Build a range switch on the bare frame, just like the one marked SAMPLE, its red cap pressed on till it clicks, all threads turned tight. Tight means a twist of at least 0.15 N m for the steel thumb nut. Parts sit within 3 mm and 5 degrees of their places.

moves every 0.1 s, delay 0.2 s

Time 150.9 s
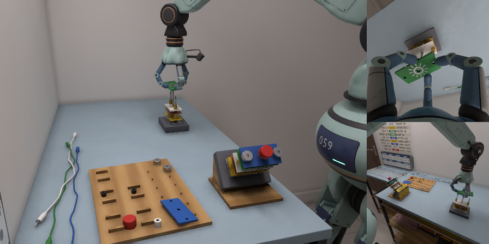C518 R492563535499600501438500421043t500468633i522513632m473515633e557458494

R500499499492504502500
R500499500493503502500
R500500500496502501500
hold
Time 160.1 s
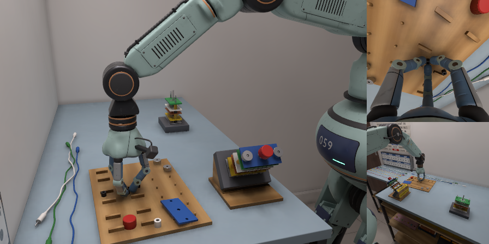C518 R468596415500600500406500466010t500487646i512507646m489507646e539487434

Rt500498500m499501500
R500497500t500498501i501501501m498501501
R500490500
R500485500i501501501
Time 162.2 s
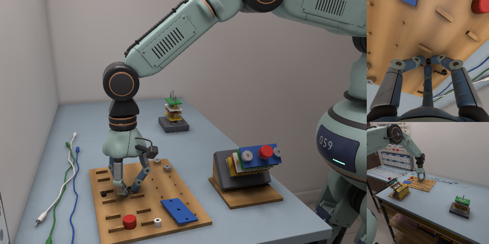C518 R468596416500600500406500466013t500485647i513507647m488507647e539487434

Rt500502499i498499499m502499499
Rt500503497i496498497m504498497
Rt500503498
hold
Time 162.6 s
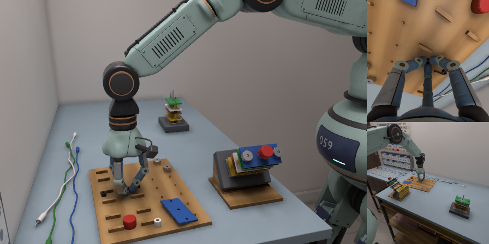C518 R468595416500600500406500466009t500488647i511506647m489506647e539487434

Rm503498498
hold
hold
R500496500
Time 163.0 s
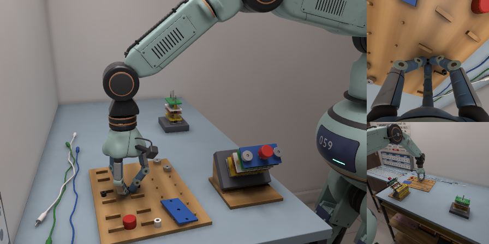C518 R468596416500600500406500466008t500488647i510506646m489506646e539487434

R500491500
R500483502
R502478507500499500500
R506480523501496500500
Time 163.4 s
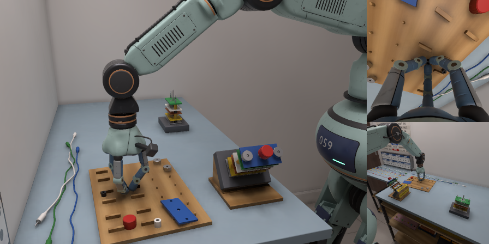C518 R468593416500600500406500466008t500488647i510506646m489506646e540484435

R509484540501493500500
R511485552500491499500
R513484558500489499500
R513485558501489500500
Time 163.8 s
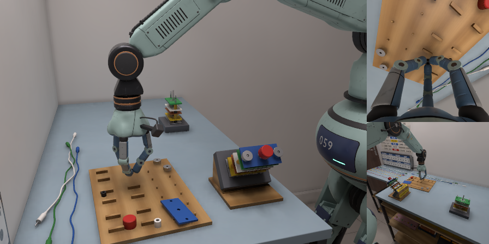C518 R470586425499600500408499461008t500488647i510506646m489506646e541475440

R513485558501490500500
R513485558501490499500
R514485559501489499500
R514484560501489499500
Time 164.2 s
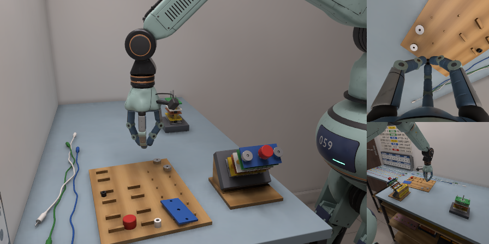C518 R475579451499600500415499447008t500488647i510506646m489506646e545464453

R513484558501490500500
R513485558501490500500t500503498i498498499
R513485560501489499500
R513486558501489499500
